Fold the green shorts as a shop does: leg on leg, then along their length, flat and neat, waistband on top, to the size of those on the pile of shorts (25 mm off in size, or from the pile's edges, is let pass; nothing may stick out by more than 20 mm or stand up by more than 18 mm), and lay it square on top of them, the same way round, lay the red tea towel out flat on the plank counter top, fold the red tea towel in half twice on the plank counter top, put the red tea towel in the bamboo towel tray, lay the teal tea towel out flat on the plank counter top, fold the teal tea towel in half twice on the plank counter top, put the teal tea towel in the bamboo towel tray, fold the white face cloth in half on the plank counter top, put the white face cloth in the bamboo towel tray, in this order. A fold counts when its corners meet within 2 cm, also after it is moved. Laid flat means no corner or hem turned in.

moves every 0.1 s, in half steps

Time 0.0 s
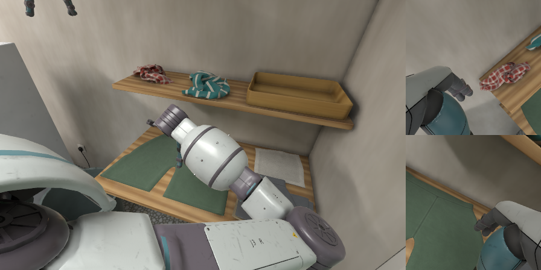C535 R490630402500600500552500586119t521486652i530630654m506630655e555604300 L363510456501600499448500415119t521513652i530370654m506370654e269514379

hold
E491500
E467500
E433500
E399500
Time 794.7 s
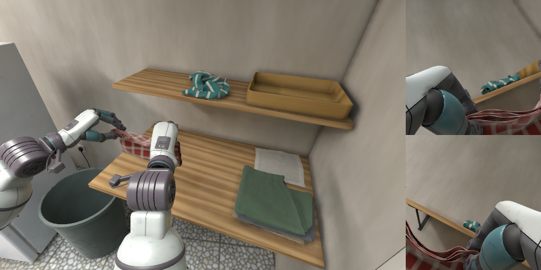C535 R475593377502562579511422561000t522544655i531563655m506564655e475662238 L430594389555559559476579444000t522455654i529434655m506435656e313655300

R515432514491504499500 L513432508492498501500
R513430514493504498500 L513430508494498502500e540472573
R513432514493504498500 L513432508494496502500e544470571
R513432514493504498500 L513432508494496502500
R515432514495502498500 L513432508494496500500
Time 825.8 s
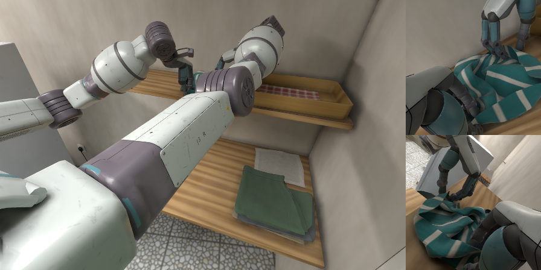C535 R530572464490599514405486528026t521535653i530581655m506582654e515545358 L485578445509600505474507404014t522458652i530424654m506423654e372582403

Rt500503500i500497500
Rt500506499i500495499m500498500 Li500501500m500501500
Rt500501500i500498500m500497500 Lt500499500
Rt500502500i500498500m500499500 L499500498t500494499i500505499m500502500
Rt501506498i500495499m500498499 Lt500499500i500501500m500499500
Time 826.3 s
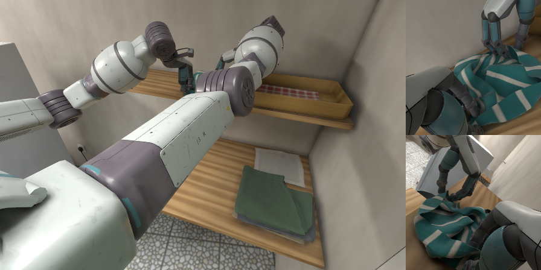C535 R530572464490599514405486528018t521540653i530577654m506579654e515545358 L485578445509600505474507404015t522460653i530425654m506424654e372582403

Rt500499500i501500500m501500500 Lt500495499i500503499m500501500
Rt500498501i500500501m500499501 Lt500495498i500503499m500502499
Rt499495502i500503501m500500501 Lt500495498
R498500501t500502500i500497500m500499500 Lt500503501i500498501m500500501
Rt500501500i500499500m500498500 Lt500503502i500498501m500499501
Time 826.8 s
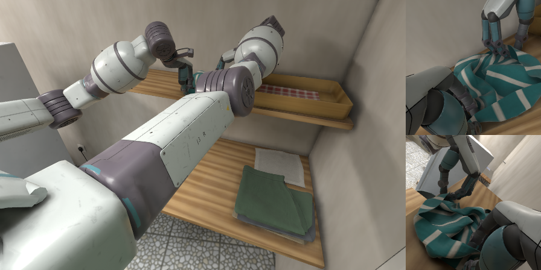C535 R530572464490599514405486528017t521539653i530575655m506578655e515545358 L485578445509600505474507404007t522454651i530429654m506426654e372582403

Rt500503499i500498499 Lt501496499i500503499m500502499
Rt500501500i500501500m500498500 Lt501487496i500509497m500505498
Ri500499500m500498500 Lt500501501i500500501m500501501
Rt500499500i500501500m500499499 Lt499505502i500496501m500498501
Rt500504499i500497499m500498499 Lt500497500i500502500m500501500
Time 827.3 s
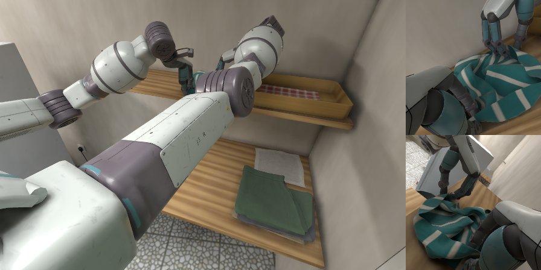C535 R530572464490599514405486528013t522541653i530574654m506575654e515545358 L485578445509600505474507404005t522454652i530429654m506427654e372582403

Rt500500501i500499500m500499500 Lt500502500i500499500m500501500
Rt500501500m500501500 Lt500502501i500499501
Rt500507498i500496499m500498499
Rt500502500i500498500m500497500 Lm500501500
Ri500501500m500501500 Lt500498499i500502499
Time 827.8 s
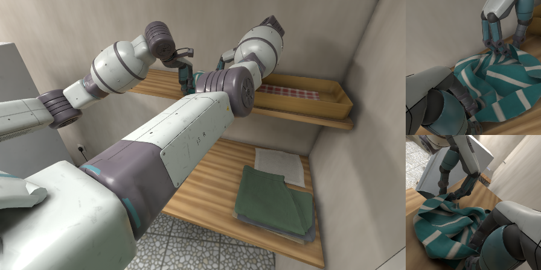C535 R530572464490599514405486528006t522546652i530570654m506574653e515545358 L485578445509600505474507404006t522455653i530428655m506428654e372582403

Rt500504499i500497499m500499500 Lt501491497i500507498m500503499
Rt501513496i500492497m500497499 Lt501486496i500510497m500504499
Rt502515495i500490497m500495499 Lm500504498
Rt500494502i500504502m500500501 Lm500502499
Rt500497501i500502501 Lt501494498i499506498
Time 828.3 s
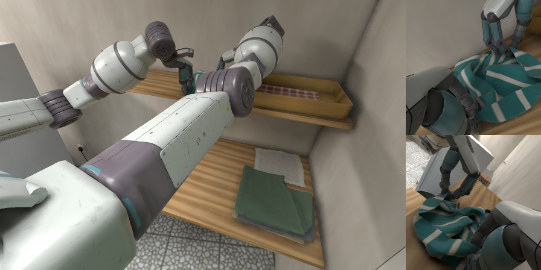C535 R530572464490599514405486528000t522550652i530569654m506570653e515545358 L485578445509600505474507404000t522449652i530431654m506433652e372582403

Rt501504499i499497499m500499500 Lt500496499i499505499m500500501
Rt501513496i499492497m500496498
Rt501514495i499491497m500495498 Lt501490497i500509497m500502500
Ri500491497 L499500498t502486495i500511496m500504499
Rt501512496 Lt502486495
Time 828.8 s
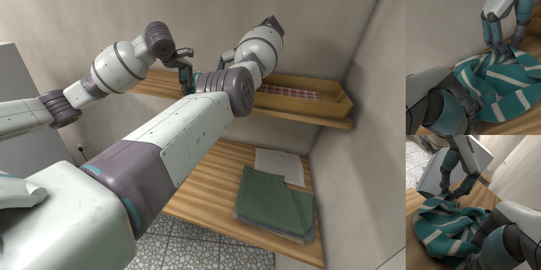C535 R530572464490599514405486528000t522551651i529569654m506567652e515545358 L485578445509600505474507404000t521449652i530432655m506434653e372582403

Rt502512496 Lt502486495i499511496
hold
Rt502512496m500499500 Li499512496
Lm500503499
Ri499490496 Lt502485495
Ri499489496m500498499
Rt502512495 Li499512495
hold
hold
Li499513495
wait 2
R499496498 L500496500
R499490496500504500500 L500492500
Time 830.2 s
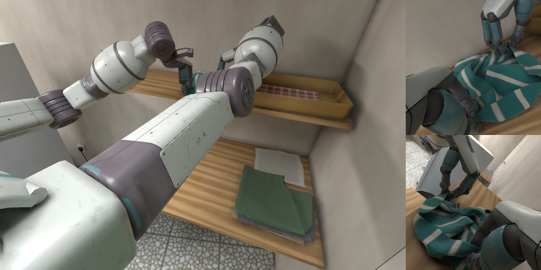C535 R530572464490599514405486528000t521552651i529569654m506567652e515545357 L485578445509600505474507404000t521448652i530432655m505435653e372582403

R499484496500506500500 L499484498502500499500
R500482494500508500500 L497480499504500499500
R499476490501510502500 L497474499503502497500
R498474488501510502500 L495474498503502497500
R496474489501510502500 L497472497504502499500
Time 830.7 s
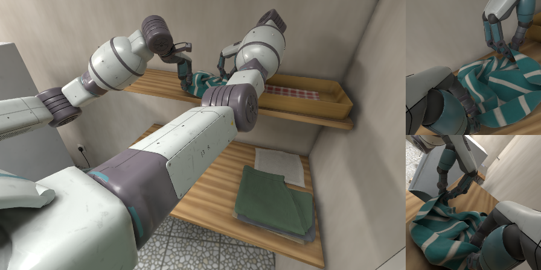C535 R530566462491598515407486535000t521552651i529569654m506567652e519554355 L485573444510599507473510404000t521448652i530432655m505435653e372580404

R497472491501510502500 L497472499504502499500
R497476491501510502500 L497474499504502499500
R499478492501510502500 L497480499503502497500
R498484494500508500500 L497484499
R499490496 L497488499502500499500
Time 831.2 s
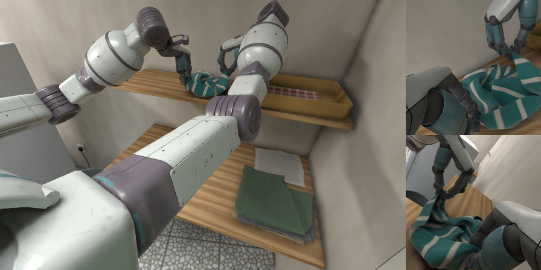C535 R529560460491598516411485543000t521552651i529569654m506567652e521559353 L484567444512599510472513405000t521448652i530432655m505435653e371578405

R499492498500502500500
hold
hold
hold
hold
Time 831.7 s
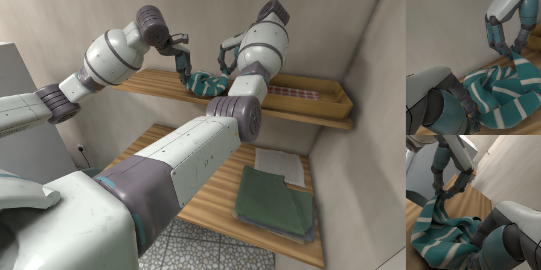C535 R529559460491598516411485544000t521552651i529569654m506567652e521559353 L484566444512599511472514405000t521448652i530432655m505435653e371577405

hold
hold
hold
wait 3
R499496496501504502500 L496496499502500499500
R497490491501510504500 L490490501504500499500
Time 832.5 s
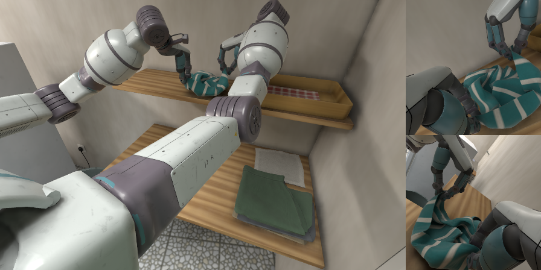C535 R529559459491598516412485545000t521552651i529569654m506567652e521560353 L484566444512599511472514405000t521448652i530432655m505435653e371577405

R495484485505516507500 L484482502506500498500e479492505
R491480480505522509500 L479476501505502496500
R488478477505526509500 L473472501507502495500
R487474475505528509500 L469470502508500497500
R484474474508528510500 L467468503509500497500
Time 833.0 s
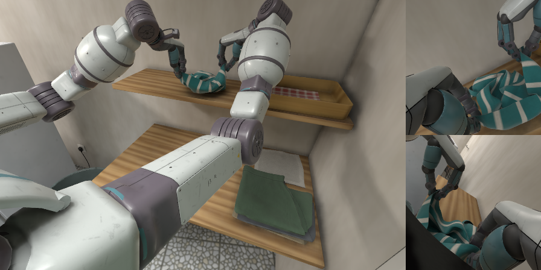C535 R527553455489597523424477560000t521552651i529569654m506567652e524574348 L478560445515597517472520406000t521448652i530432655m505435653e365576406

R484474472508530512500 L467468503509502497500
R484476472507530513500 L467470503509502497500
R482474473506530511500 L467470503507500495500
R482474473506528511500 L467470503507500495500
R481474475508528510500 L466472501509502497500
